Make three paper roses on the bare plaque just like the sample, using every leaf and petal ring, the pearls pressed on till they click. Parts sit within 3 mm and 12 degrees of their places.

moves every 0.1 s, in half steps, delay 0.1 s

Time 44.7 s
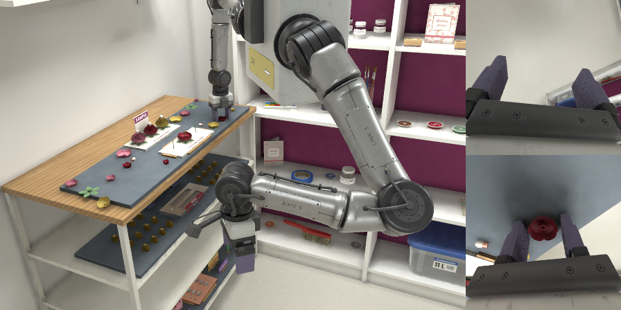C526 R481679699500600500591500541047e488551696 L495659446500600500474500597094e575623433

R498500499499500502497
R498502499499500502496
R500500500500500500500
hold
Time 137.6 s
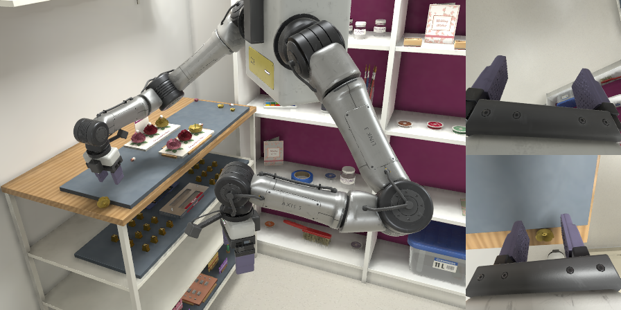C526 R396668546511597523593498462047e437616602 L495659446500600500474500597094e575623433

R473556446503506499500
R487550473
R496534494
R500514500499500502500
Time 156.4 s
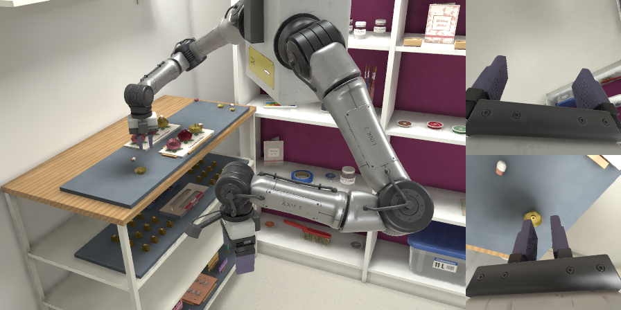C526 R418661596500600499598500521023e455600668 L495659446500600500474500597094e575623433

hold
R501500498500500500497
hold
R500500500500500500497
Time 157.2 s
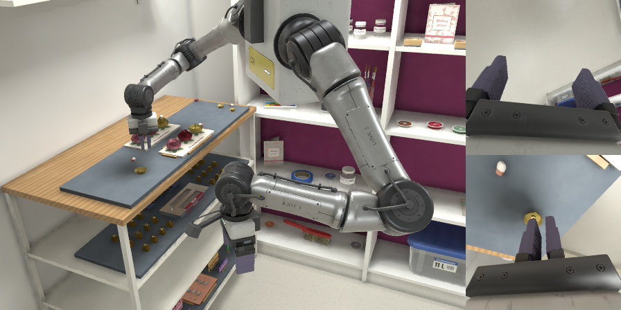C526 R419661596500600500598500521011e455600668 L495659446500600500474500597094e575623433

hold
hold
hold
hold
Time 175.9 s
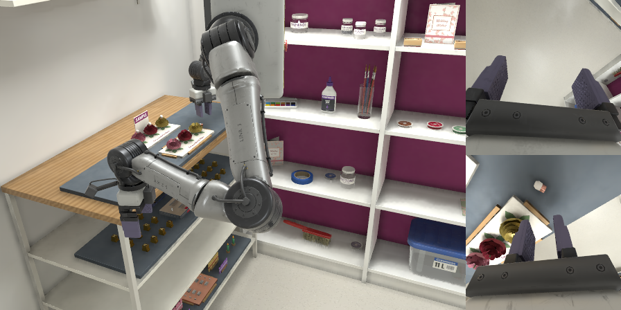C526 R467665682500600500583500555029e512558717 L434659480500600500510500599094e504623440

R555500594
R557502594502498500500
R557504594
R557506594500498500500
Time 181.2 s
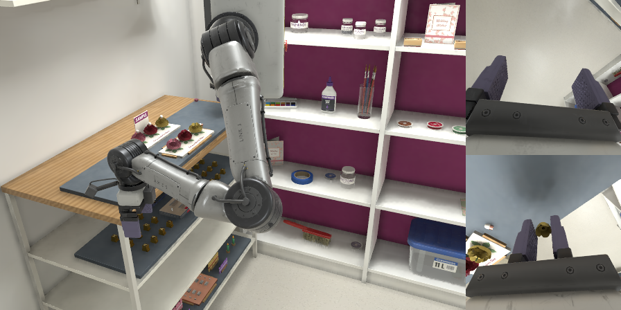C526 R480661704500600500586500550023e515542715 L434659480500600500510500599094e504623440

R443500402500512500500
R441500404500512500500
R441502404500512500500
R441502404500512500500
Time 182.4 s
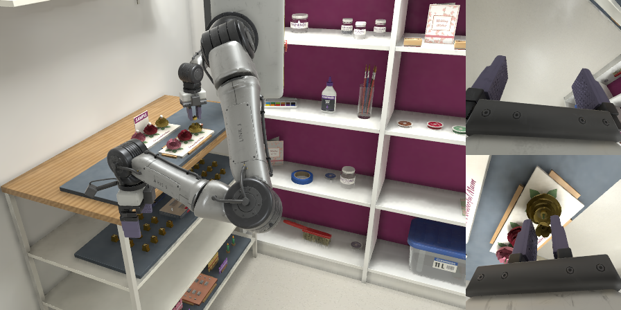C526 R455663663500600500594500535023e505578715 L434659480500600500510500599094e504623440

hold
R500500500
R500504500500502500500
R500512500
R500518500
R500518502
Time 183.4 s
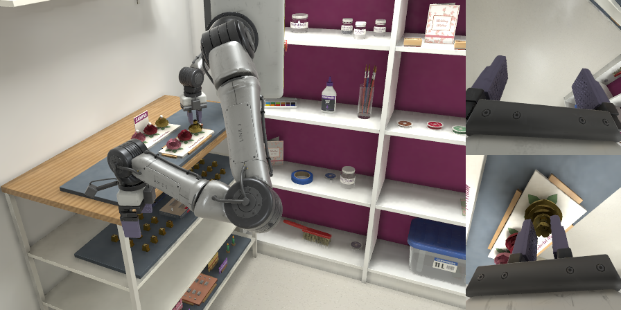C526 R455667663500600500594500534023e505581714 L434659480500600500510500599094e504623440

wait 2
R500500500
hold
R500502500
R500502500500500500510
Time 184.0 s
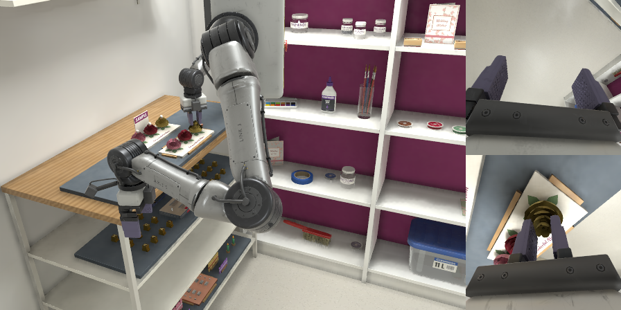C526 R455668663500600500594500534023e505581714 L434659480500600500510500599094e504623440

R500502500500500500506
hold
hold
hold
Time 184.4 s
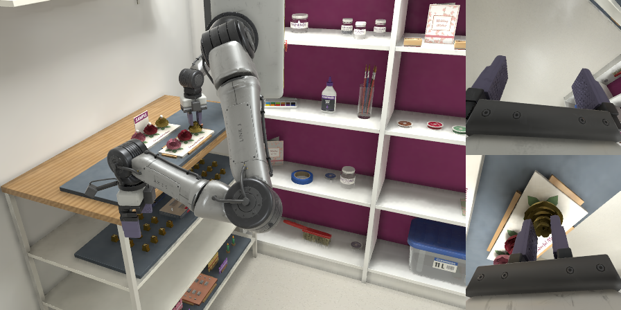C526 R455668663500600500594500534023e505581714 L434659480500600500510500599094e504623440

hold
hold
hold
R500490500
R500482504
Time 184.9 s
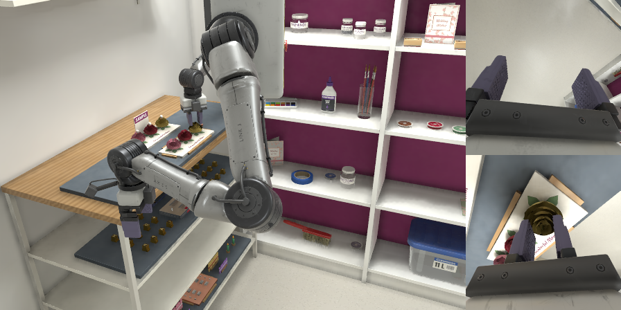C526 R455668663500600500594500534029e505581714 L434659480500600500510500599094e504623440

R498480524
R497486548
R494490580
R492494600500498500500
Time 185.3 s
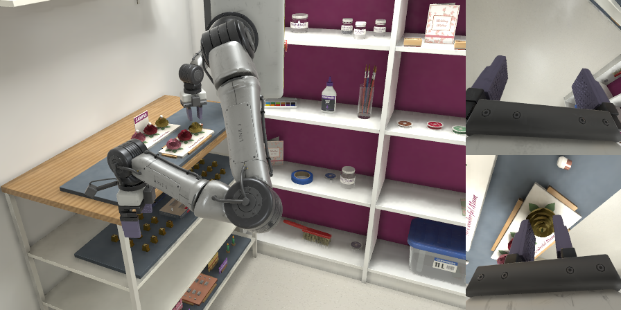C526 R455665672500600500594500534029e507573716 L434659480500600500510500599094e504623440

R491498612
R493500614500498500500
R493500614500498500500
R493500614
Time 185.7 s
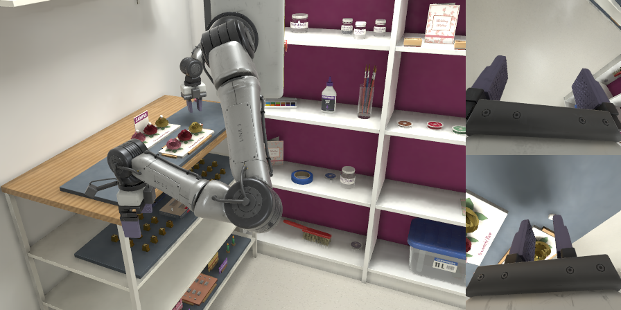C526 R453664695500600500593500536029e510563717 L434659480500600500510500599094e504623440

R491502614500498500500
R493502614
R493502614500496500500
R493502614
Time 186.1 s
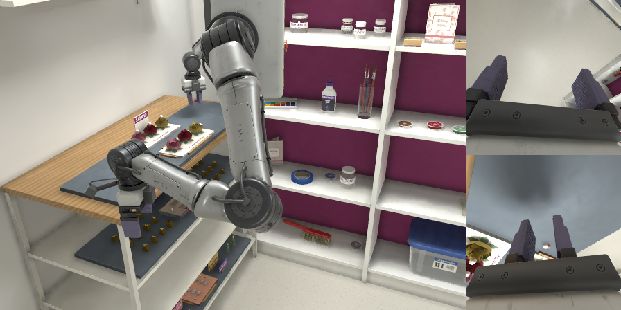C526 R452665719500600500593500537029e510561717 L434659480500600500510500599094e504623440

R491502614
R491502614502498500500
R491506614
R493512612502496500500
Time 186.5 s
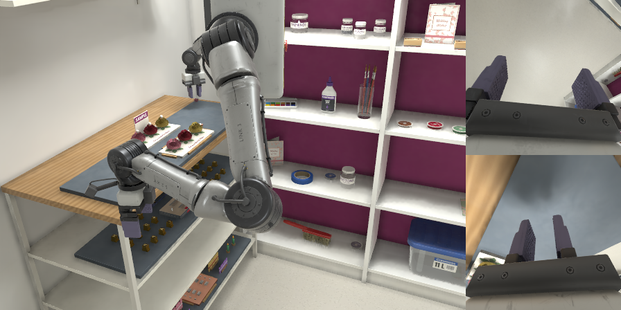C526 R450665743500600500592500538029e508568716 L434659480500600500510500599094e504623440

R492524606
R493534594e453576483
R496544564500498500500e450570481
R496542536
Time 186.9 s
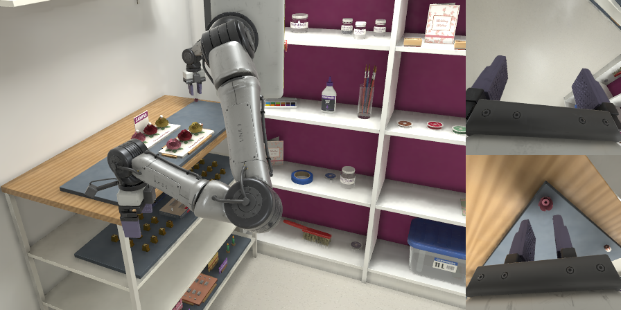C526 R449670760500600500592500539029e502579715 L434660480500600500510500599094e504623440

R499530512
hold
hold
R500500502
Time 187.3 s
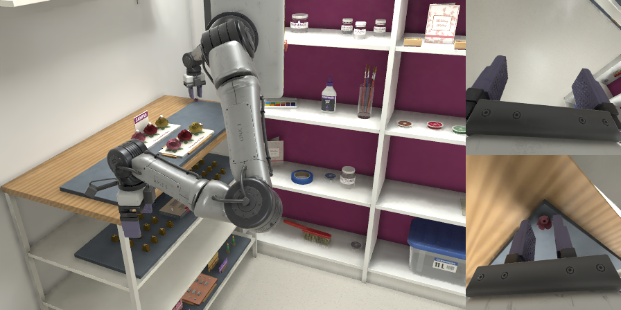C526 R448675763500600500592500540029e496586712 L434659480500600500510500599094e504623440

hold
hold
R502506500
R502512500
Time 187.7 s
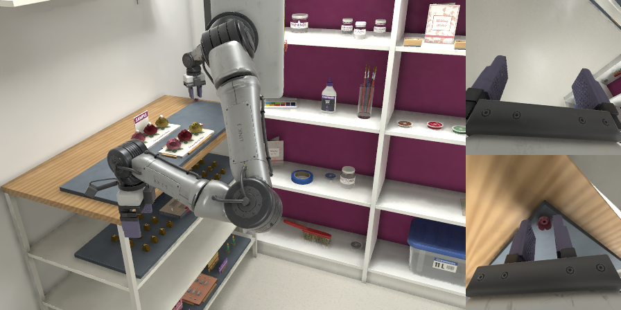C526 R448675763500600500592500540029e496587712 L434659480500600500510500599094e504623440

R502520498
R500522498
hold
R500504500
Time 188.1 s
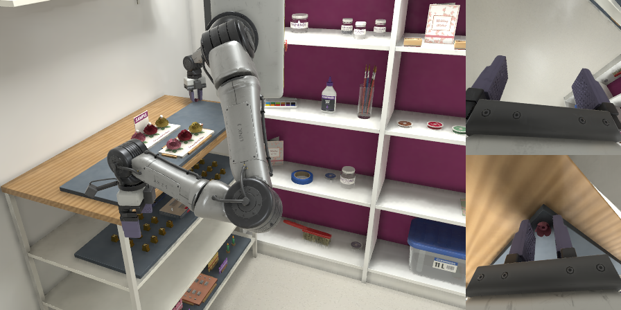C526 R449679763500600500592500540029e494590711 L434659480500600500510500599094e504623440

hold
R500500500500500500497
hold
hold
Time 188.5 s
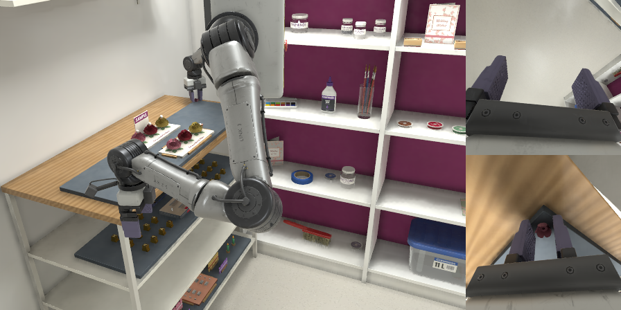C526 R449679763500600500592500540026e494590711 L434659480500600500510500599094e504623440

R500500500500500500497
hold
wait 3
R500488500
R500472500
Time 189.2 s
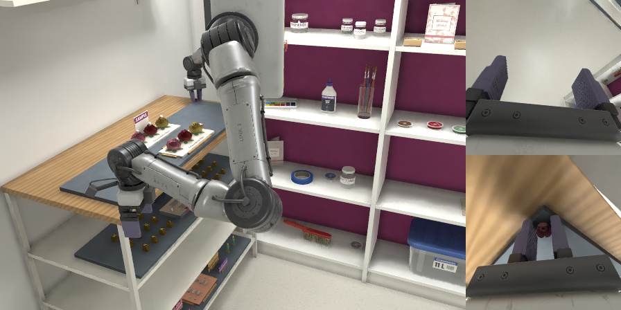C526 R449679763500600500592500540023e495589711 L434659480500600500510500599094e504623440

R500454496
R500444484500502500500
R497438453500506500500
R493442423500508500500
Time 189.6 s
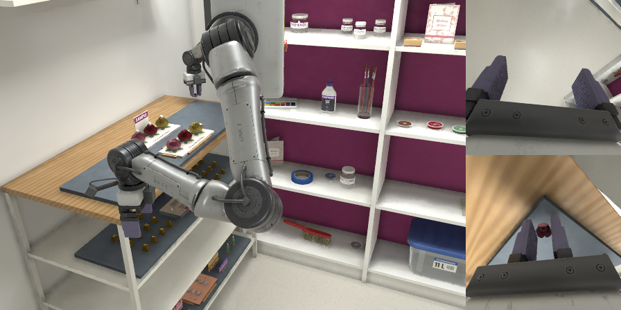C526 R449669761500600500592500539023e502578715 L434659480500600500510500599094e504623440

R492456399500510500500
R491474387498512500500
R490490380498512500500
R490498380498512500500
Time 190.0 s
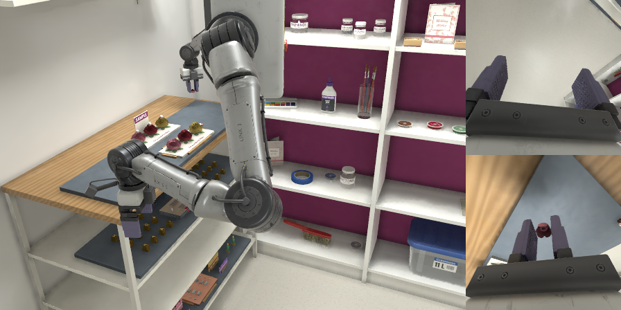C526 R447661740500600501595500532023e508565717 L434660480500600500510500599094e504623440

R490500380498512500500
R490500380498512500500
R490500380500512500500
R489502382500510500500
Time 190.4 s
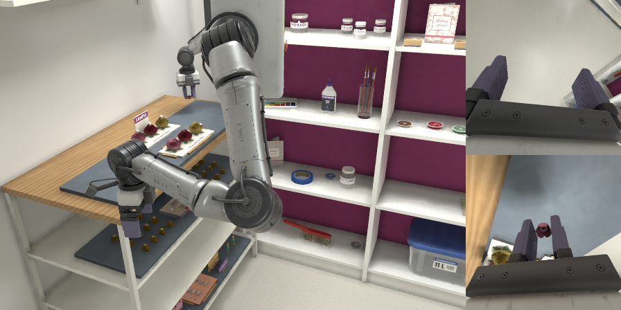C526 R445661716500600500597500524023e508564717 L434659480500600500510500599094e504623440

R489502382498510502500
R489500382498512500500
R491500383500512500500
R489500382500512500500
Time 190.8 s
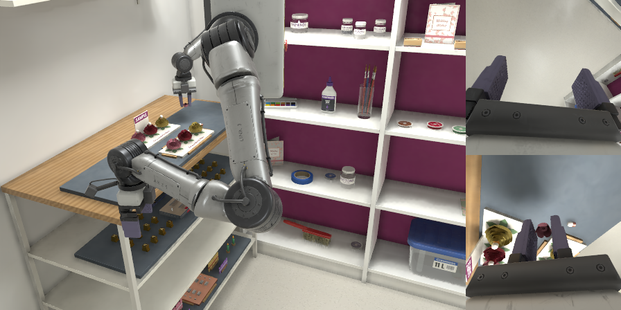C526 R443661692500600500599500516023e506571716 L434659480500600500510500599094e504623440

R489500382498512500500
R489500382498512500500e461564484
R491502383500512500500
R489500382500512500500
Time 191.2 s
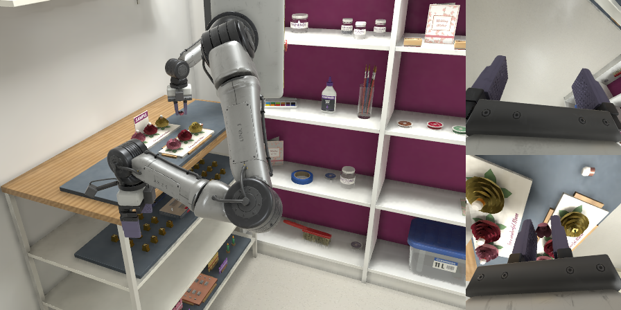C526 R441661667500600500600500508023e499584713 L434660480500600500510500599094e504623440

R491502383500512500500
R491502383500510500500
R491502385498510500500
R490504393498510500500
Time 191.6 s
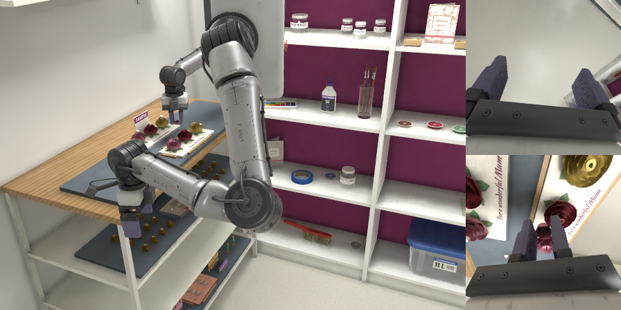C526 R439661643500600500600500500023e488602704 L434659480500600500510500599094e504623440

R492506415500508500500
R496508439500506500500
R497506468
hold
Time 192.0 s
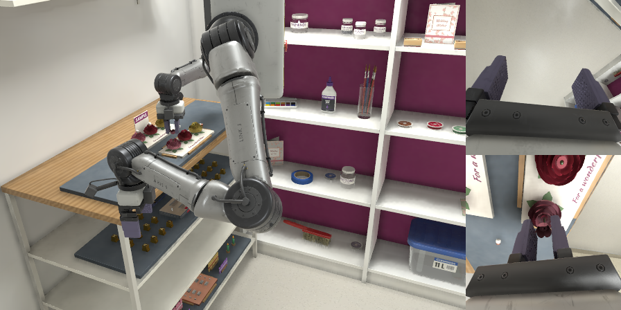C526 R437662627500600500600500495023e481612696 L434659480500600500510500599094e504623440

hold
hold
R500508500500498500500
R500518500
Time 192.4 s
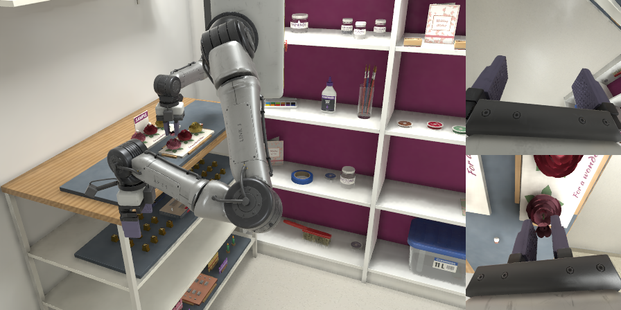C526 R437663626500600500600500495023e481613695 L434659480500600500510500599094e504623440

R500520500500498500500
R500516500
R500514500
R500514500
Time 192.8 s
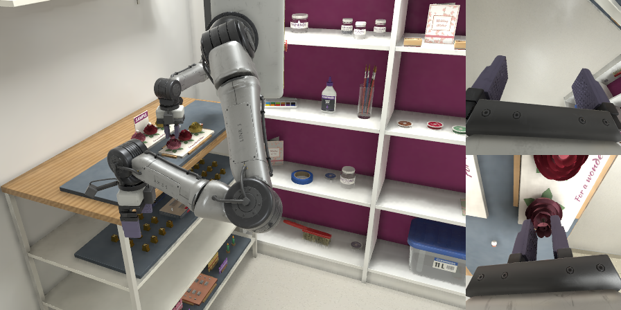C526 R437666626500600500600500496023e482614695 L434659480500600500510500599094e504623440

hold
hold
R500500500
hold
hold
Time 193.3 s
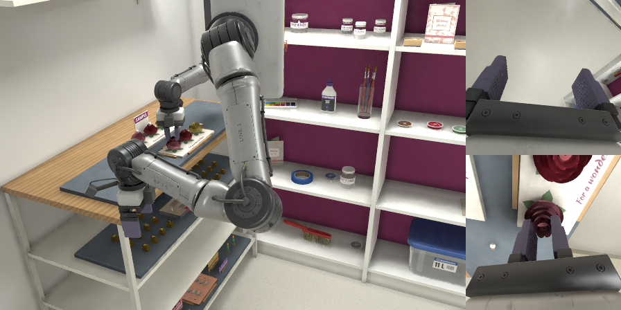C526 R437668626500600500600500496023e482614694 L434659480500600500510500599094e504623440

R500502500
R500502500500500500505
R500502500
hold
hold
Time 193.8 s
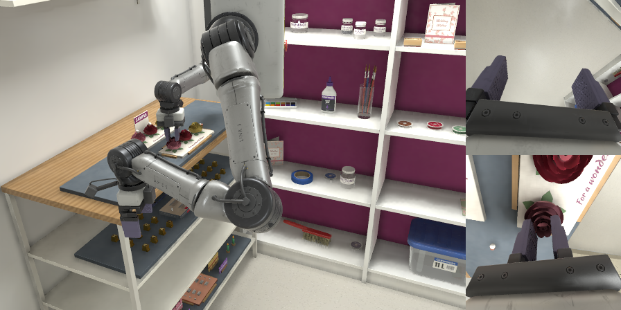C526 R437668626500600500600500496023e482614694 L434659480500600500510500599094e504623440

hold
hold
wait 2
R500490500
R498482500500500500495
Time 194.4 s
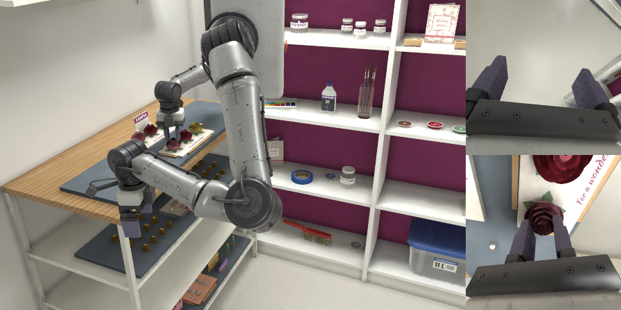C526 R437668626500600500600500496028e482614695 L434659480500600500510500599094e504623440

R484480494500506500500
R469486489500514500500
R452492479500524500500
R440496474500528500500
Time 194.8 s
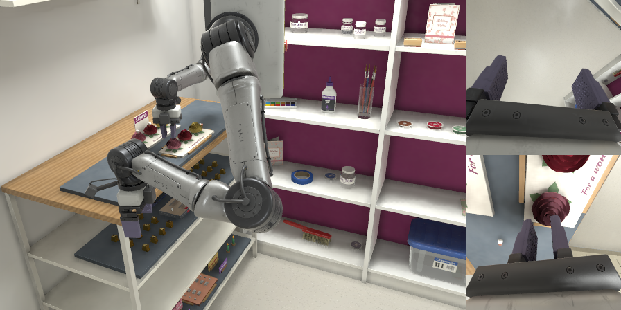C526 R432664624500600500599500487023e478616692 L434660480500600500510500599094e504623440

R432500471500532500500
R429502471500534500500
R429508471500536500500
R429514471500534500500
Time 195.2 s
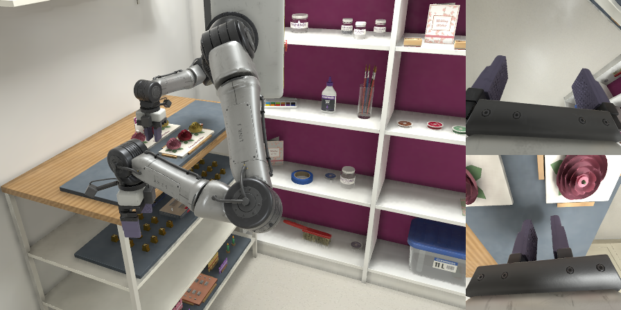C526 R417665618500600500593500463023e469621682 L434659480500600500510500599094e504623440

R434530473500532500500
R442542476500528502500
R463546486502520502500
R482542494500510500500
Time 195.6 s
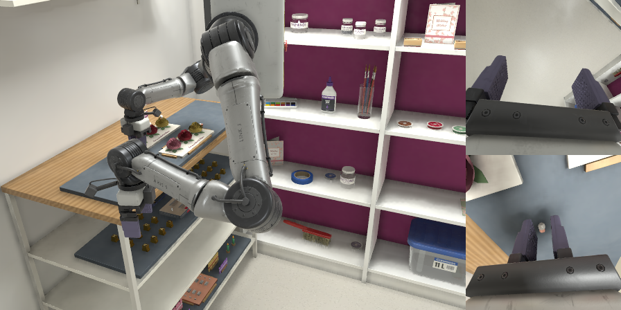C526 R406672614500600500584500446023e463626672 L434659480500600500510500599094e504623440

R494526499500504500500
hold
R500500500
hold
hold
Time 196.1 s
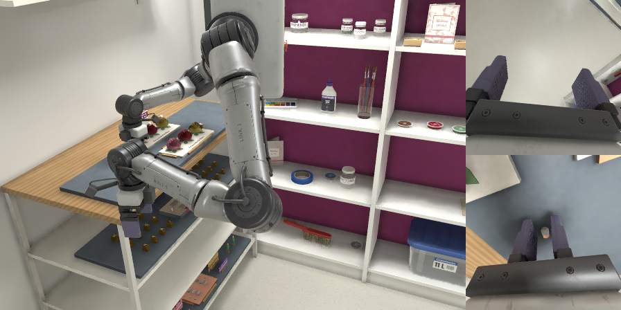C526 R405676614500600500583500444023e463626671 L434659480500600500510500599094e504623440

hold
R500506500
R498514502500498500500
R500522502
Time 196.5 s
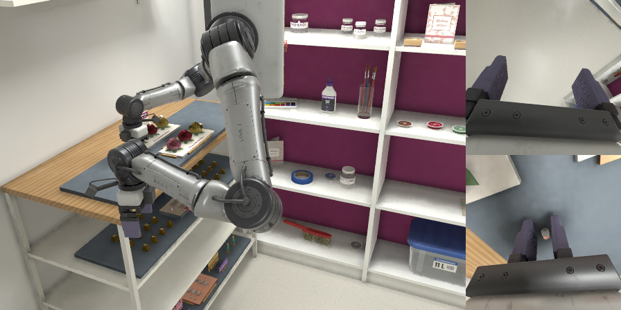C526 R405677614500600500583500445023e463627671 L434659480500600500510500599094e504623440

R500524502500498500500
R500516500
hold
hold
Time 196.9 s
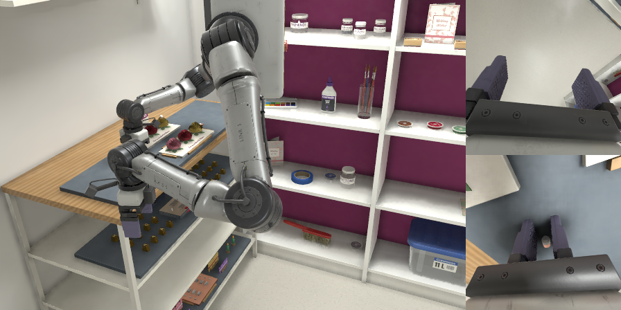C526 R405680614500600500584500446023e464627670 L434659480500600500510500599094e504623440

R500500500500500500477
hold
hold
hold
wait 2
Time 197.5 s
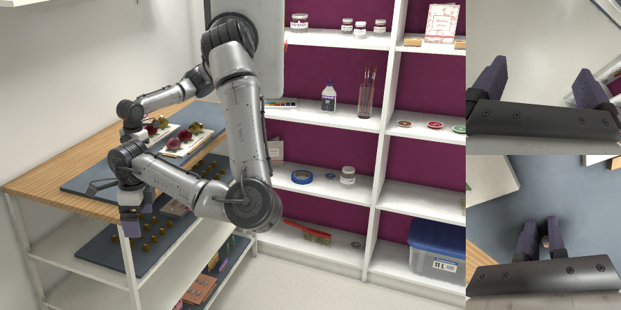C526 R405680614500600500584500446012e464627670 L434659480500600500510500599094e504623440

hold
hold
R500486500
R502472500
R504456504500494500500
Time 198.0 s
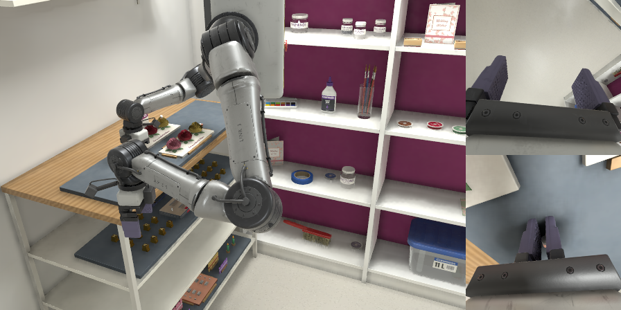C526 R405679614500600500584500446011e463627671 L434659480500600500510500599094e504623440

R509446509500484500500
R524436524500466500500
R544432541500448500500
R565446559504432498500
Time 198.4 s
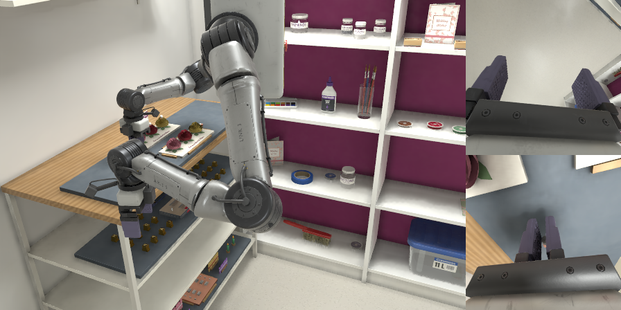C526 R408667617499600500592501461011e464621680 L434659480500600500510500599094e504623440

R574464570512424497500
R575482574530424499500
R569492573548428503500
R560496566561434512500
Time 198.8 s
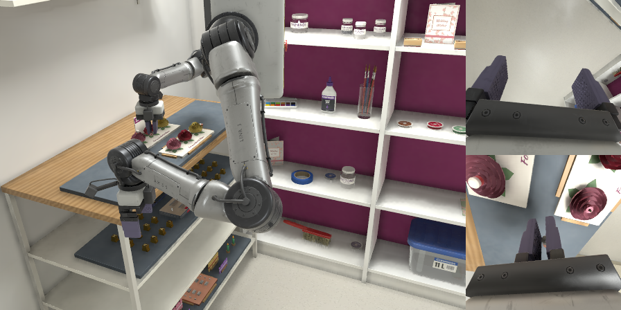C526 R423660631497599514599502512011e471610693 L434660480500600500510500599094e504623440

R552496563564438520500
R546494561566440529500
R544494559563442536500
R541492552556446544500
